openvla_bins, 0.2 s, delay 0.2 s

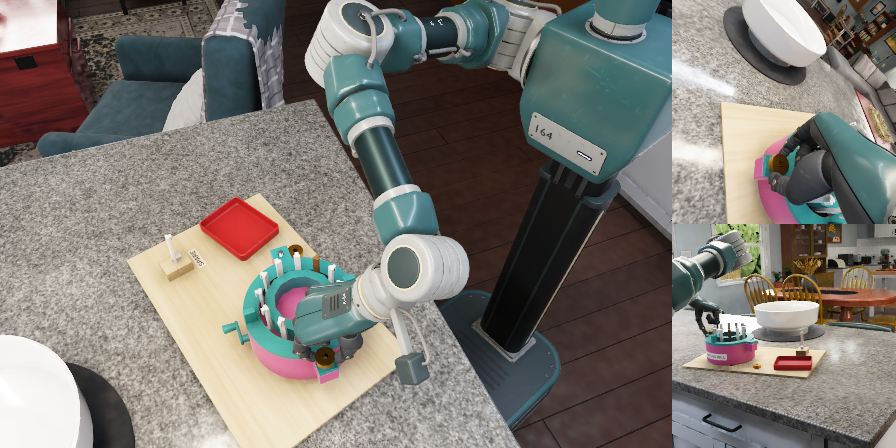R -14 176 665, -2 62 79, -100 -1 -1, 10, tips 16 29 124, 15 65 125, 7 43 70, -10 40 62, -21 39 57. Base. Camera 721, -1 -66 -75

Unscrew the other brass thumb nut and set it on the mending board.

128 129 128 129 78 65 0 127 124 130 127 130 129 128 128 126 128 129 126 127 128 127 128 128 128
